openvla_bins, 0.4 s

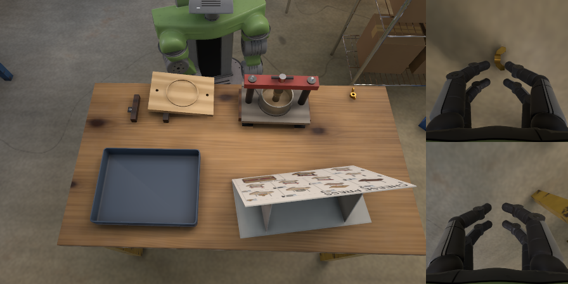R -547 -139 1730, 2 43 90, 70 64 -32, 17, tips 18 -17 147, 18 17 147, -18 17 147, -18 -17 147. L 282 151 1847, 2 42 91, 55 -76 34, 25, tips 18 21 146, 18 -20 147, -18 -20 147, -18 20 147. Base. Camera 1790, -2 -42 -91

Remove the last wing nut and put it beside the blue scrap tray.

128 128 128 128 128 128 35 128 128 128 128 128 128 128 128 128 128 128 128 128 132 138 128 127 130 50 128 128 128 128 128 128 128 128 128 128 128 128 128 128 128
